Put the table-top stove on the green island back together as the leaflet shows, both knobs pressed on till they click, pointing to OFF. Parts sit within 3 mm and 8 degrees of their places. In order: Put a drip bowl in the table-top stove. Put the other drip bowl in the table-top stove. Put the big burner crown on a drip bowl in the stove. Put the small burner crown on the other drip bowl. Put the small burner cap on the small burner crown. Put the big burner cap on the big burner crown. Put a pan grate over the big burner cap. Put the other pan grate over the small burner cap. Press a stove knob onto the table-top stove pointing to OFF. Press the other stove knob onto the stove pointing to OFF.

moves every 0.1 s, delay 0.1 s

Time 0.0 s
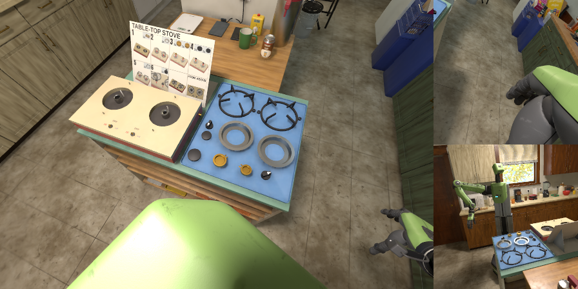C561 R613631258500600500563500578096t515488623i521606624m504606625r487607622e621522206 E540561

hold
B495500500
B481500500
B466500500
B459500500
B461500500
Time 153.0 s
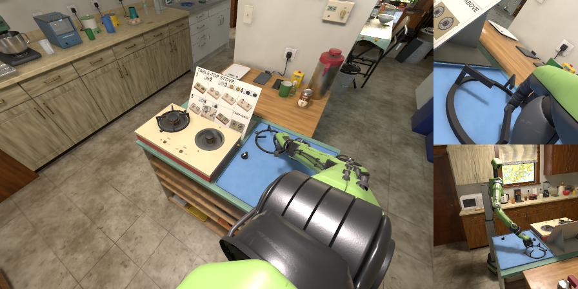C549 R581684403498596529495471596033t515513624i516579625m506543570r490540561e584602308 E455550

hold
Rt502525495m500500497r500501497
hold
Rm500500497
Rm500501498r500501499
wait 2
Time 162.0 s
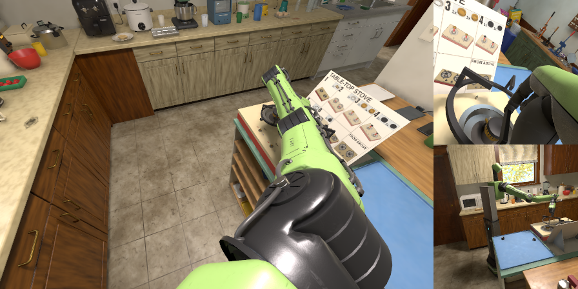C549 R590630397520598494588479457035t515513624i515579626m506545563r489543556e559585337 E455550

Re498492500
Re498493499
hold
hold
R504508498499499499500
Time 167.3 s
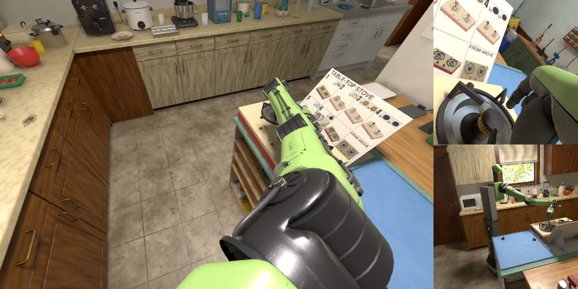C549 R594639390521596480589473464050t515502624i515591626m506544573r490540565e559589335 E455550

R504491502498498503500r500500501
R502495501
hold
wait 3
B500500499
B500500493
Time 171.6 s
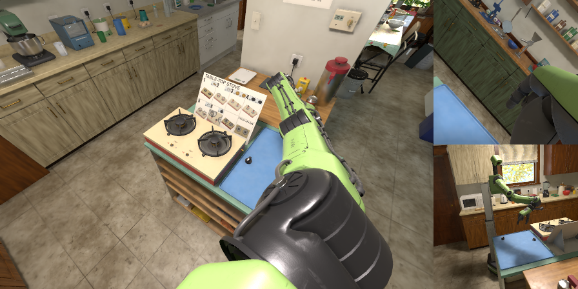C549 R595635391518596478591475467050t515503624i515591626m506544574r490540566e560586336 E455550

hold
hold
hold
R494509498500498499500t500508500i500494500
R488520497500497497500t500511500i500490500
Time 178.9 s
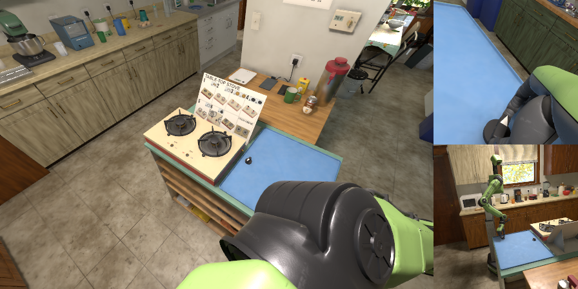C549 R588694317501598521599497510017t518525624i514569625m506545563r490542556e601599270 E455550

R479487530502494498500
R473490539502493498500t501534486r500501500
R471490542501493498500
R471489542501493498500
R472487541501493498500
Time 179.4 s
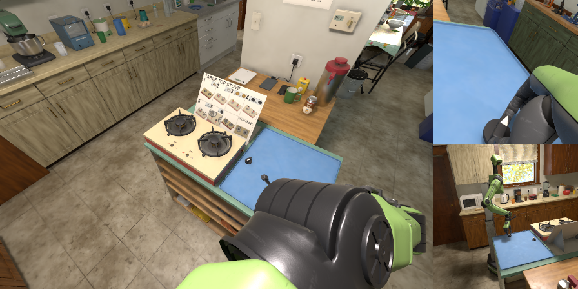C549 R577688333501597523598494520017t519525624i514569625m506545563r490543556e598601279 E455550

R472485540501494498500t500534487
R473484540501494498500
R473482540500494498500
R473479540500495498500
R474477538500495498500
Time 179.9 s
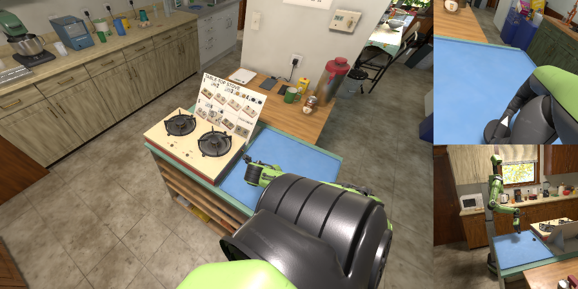C549 R560679357502597524594490532017t517525624i514569625m506545563r490543556e588609290 E455550

R475476535500495498500
R478475532500496499500t500534486
R481477528500496499500
R483479523499497499500
R486482518499497499500
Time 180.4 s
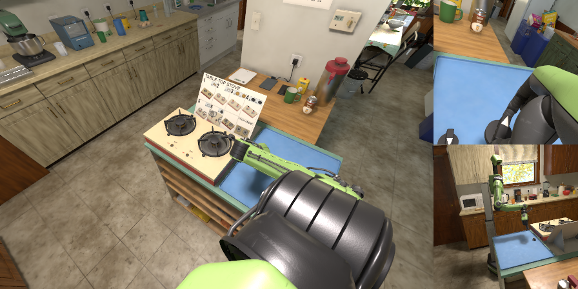C549 R548668373503597523591487539017t515525624i514569625m506545563r490543556e577612302 E455550

R490486514
R493489510500499500500
R496494505
hold
hold
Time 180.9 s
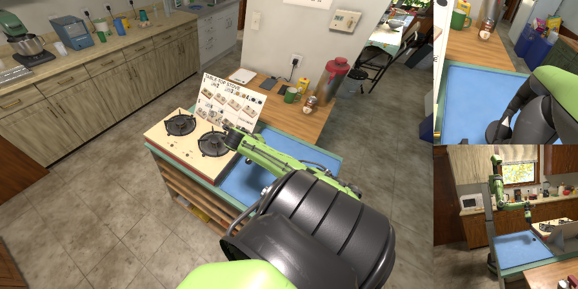C549 R543661380503597522590487542017t513525624i514569625m506545563r490543556e572612307 E455550

Rt505534487
B505500509
B513500525
R497500502 B522501543
B528501556
B532502563
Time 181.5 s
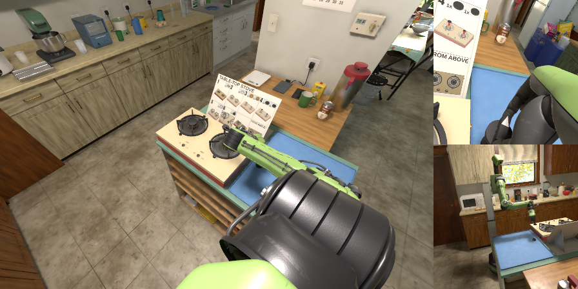C549 R542661380503597523590488542017t513525624i514569625m506545563r490543556e574612305 E455550

B533502565
R500498498500499500500 B531502561
B527501552
R501499498500500500500 B520501539
B512500522
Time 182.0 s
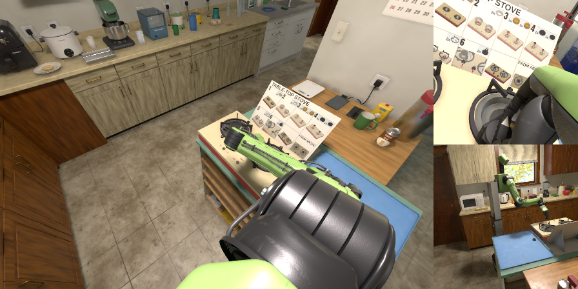C549 R543661380503597522589487543017t513525624i514569625m506545563r490543556e575612305 E455550

B504500511
R503499498 B500500516
R502499498 B499500530
B500500537
B500500530
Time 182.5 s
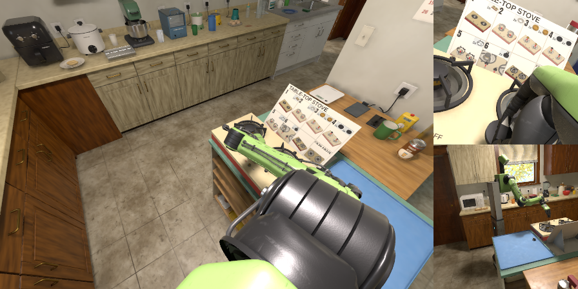C549 R542661380503597522590487543017t513525624i514569625m506545563r490543556e572612307 E455550

B500500515
R502500499
hold
Rt505534487
hold
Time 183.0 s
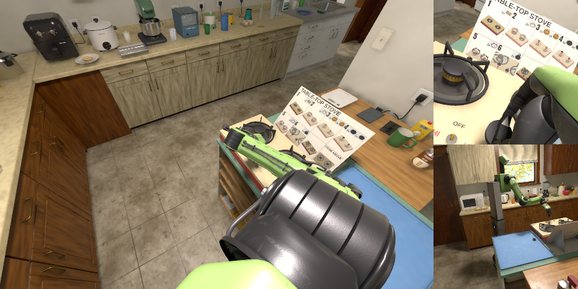C549 R543661380503597522590487543017t513525624i514569625m506545563r490543556e572612307 E455550

hold
hold
hold
R500500501
R498505507500499501500
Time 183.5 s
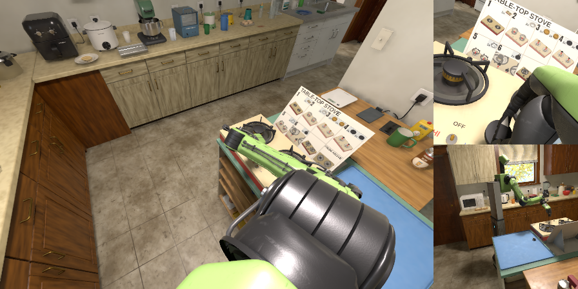C549 R543661380504597522590487543017t514525624i514569625m506545563r490543556e572612307 E455550

R495510515500498503500
R493513522500497504500
R492515524500496504500
R493515522500496504500
R495513517500497504500
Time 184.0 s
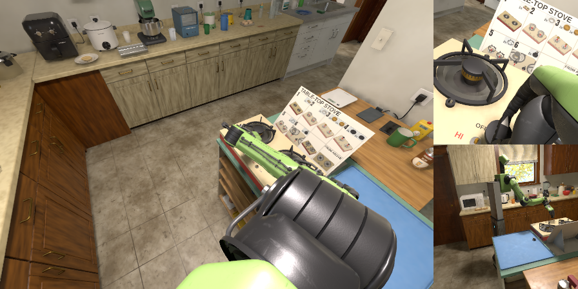C549 R540667390496598521588493547017t514525624i514569625m506545563r490543556e567614309 E455550

R497511510
R499511504500499502500
R500507501
hold
hold
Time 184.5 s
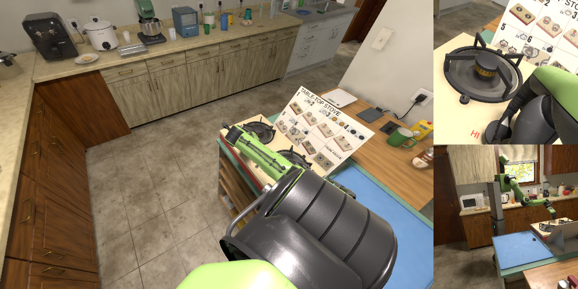C549 R538673394492598521587496549017t514525624i514569625m506545563r490543556e562616310 E455550

hold
R499502500499501500500
R498504500498501500500
R499505500498501500500
R500505501
R500505500500500501500
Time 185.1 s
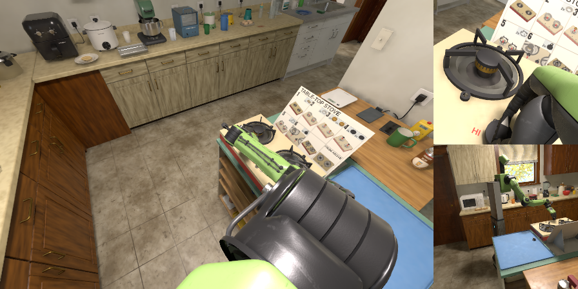C549 R538674394492598519588498548017t514525624i514569625m506545563r490543556e561616311 E455550

R500505500
R500505499
R500505500
R500505500499500500500
R500505500
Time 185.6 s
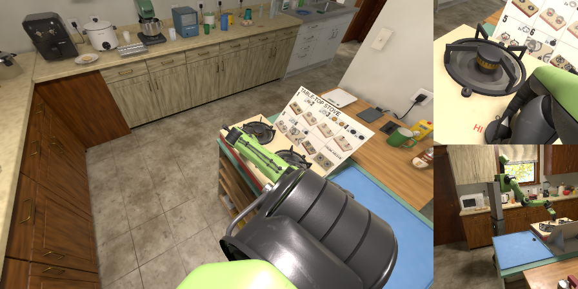C549 R538677394491598518587499548017t514525624i514569625m506545563r490543556e560617311 E455550

R500505500500500501500
R500507500
R501509500
R501511500
R501511500499500500500
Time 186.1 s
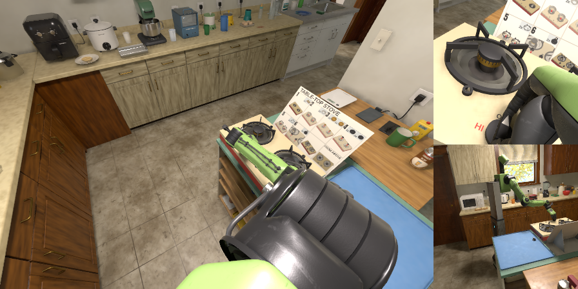C549 R538678395490598519587500549017t514525624i514569625m506545563r490543556e559617312 E455550

hold
R501509500
hold
R501508500
R501503500
R500497500499500499500
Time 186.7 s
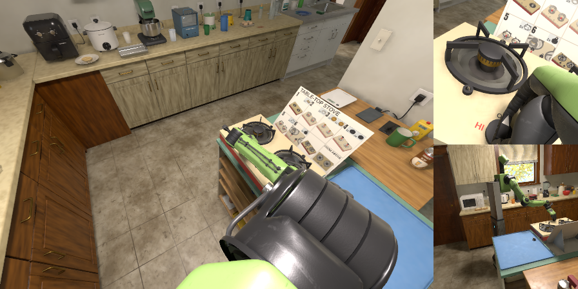C549 R538678395490598518587500549017t515526624i514570625m506545563r490543556e559617312 E455550

R500497500500500499500
R500497500
hold
hold
R499498500t503527491i504474491
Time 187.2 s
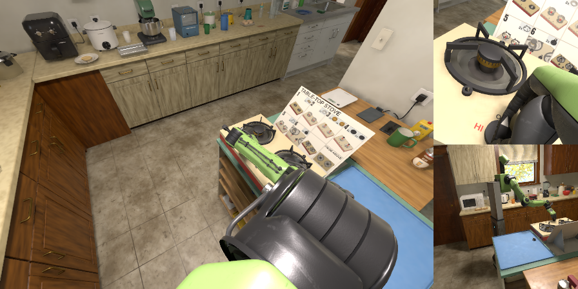C549 R538678394491598518587499549017t514525624i514569625m506545563r490543556e560617310 E455550

R500499500500500500500t501510498i501491498
Rt500499500i500501500
R499497499t500498500i500502500
R500489498501500499500t500498500i500503500
R503481496502501497500t500497500i500503500
R512481485503500496500t500490500i500509500m500499505r500498504
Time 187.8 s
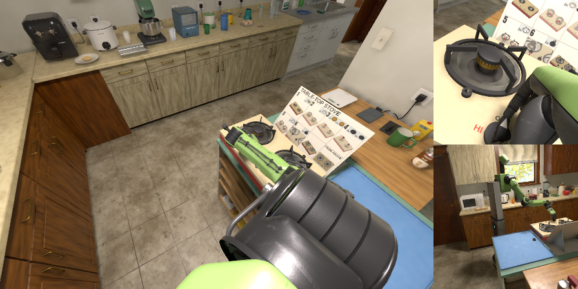C549 R538676394492598519587498549022t514522624i514572625m506545563r490543556e561616310 E455550

R522484474505499494500t501492500i501506500m500498507r500499505
R529488466504499493500i501504500m500499507r500499505
R531491464503499493500m500500506r500499505
R530494462502499492500r500499505
R530495462500499492500r500499504
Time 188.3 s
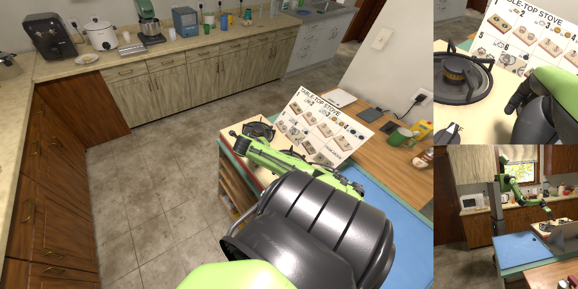C549 R550667381502596526586485549033t515514624i515579625m506543571r490541562e579609304 E455550

R530497462500500492500m500500501
R531498463499500492500
R533499464498500492500
R535501466498501492500
R537503468498502493500
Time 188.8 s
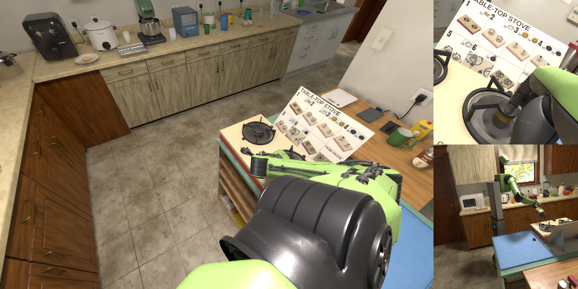C549 R569665360516595526582472550033t515513624i515580625m506543574r490540566e596594299 E455550

R538504471498502493500
R541506475499503494500
R543509479500503496500
R545512483500504497500
R545513487500505499500
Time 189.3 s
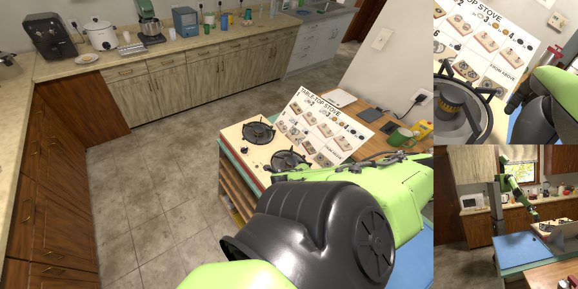C549 R591668346527593524581464547033t515513624i515580625m506543574r490540566e603580298 E455550

R546516489501505501500
R545517492501505503500
R544519493501505505500
R540520494501505507500
R532519495501504508500
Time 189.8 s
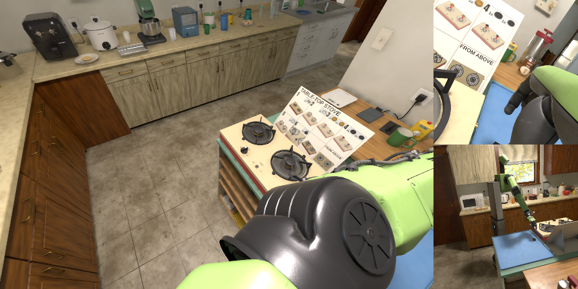C549 R616677341526594523586466539033t515513624i515580625m506543574r490540566e606577294 E455550

R523516497500502509500
R513514498499500508500
R507511499498499507500
R503508500499498506500
R501505499499498504500
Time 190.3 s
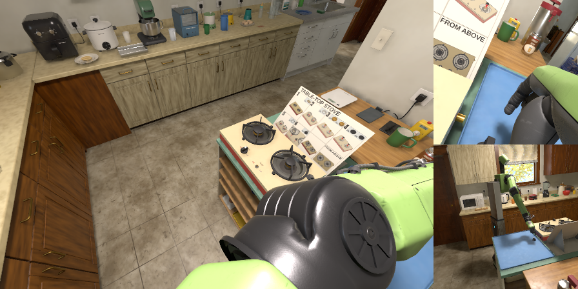C549 R627685340512597522591480537033t515513624i515580625m506543574r490540566e607578290 E455550

R500503499499499502500
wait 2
R499499500
R499500500
R500504500499499502500
R501508501498498505500
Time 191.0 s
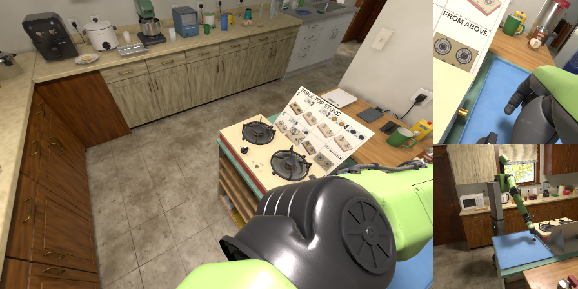C549 R627687339508597521591484539033t515513624i515580625m506543574r490540566e607578290 E455550

R502511501498496507500
R502512501497496508500
R501512500499498507500
R500512500500500505500
R500513500
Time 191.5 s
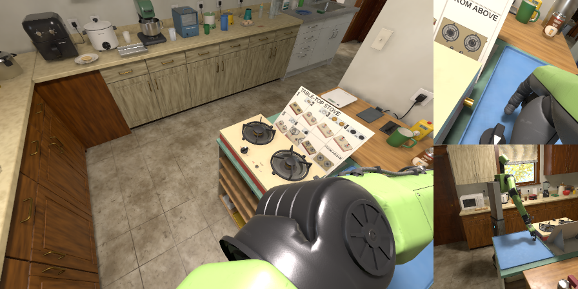C549 R627693340495598518590496544033t515513624i515580625m506543574r490540566e607582287 E455550

R499511500
R499506500
hold
R500500500
hold
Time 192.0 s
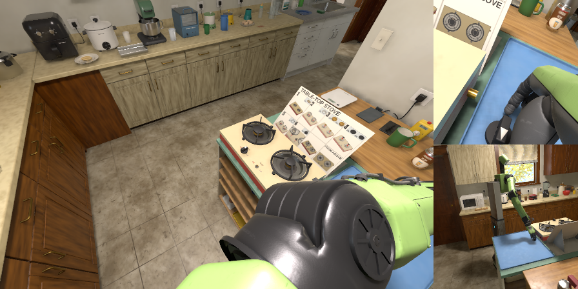C549 R627697340493598518590498543033t515513624i515580625m506543574r490540566e605587285 E455550

Rt500504500i500496500
Rt500505500i500495500
Rt500505500i500495500
R500500500t500504500i500496500
Rt500504500i500496500
Rt500504500i500496500
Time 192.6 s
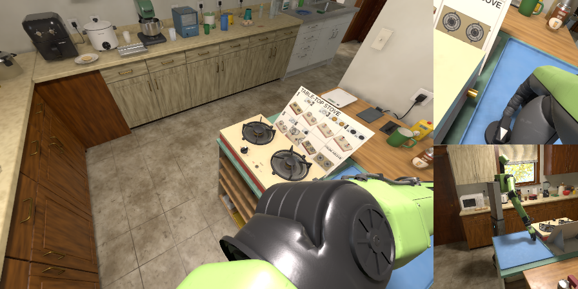C549 R627698340493598518590498543024t515519624i515573625m506543574r490540566e605587285 E455550

Rt500504500i500496500
Rt500504500i500496500
Rt500505499i500495499
Rt501519495i502482495m500500498r500500498
Rt503531489i505470489m500500497r500500497
Rt503535487i505466486m500500497r500500497
Rt504534487i503465485m500500497r500500497
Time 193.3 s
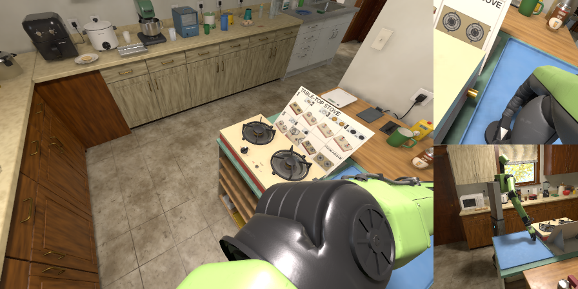C549 R627698340493598518590498543017t515525624i518569625m506543572r490540564e605587285 E455550

Rm500500497r500500497
Rt508534487m500500497r500500497
Rt508534487m500500497r500500497
hold
Rt507535486m500500497r500501497
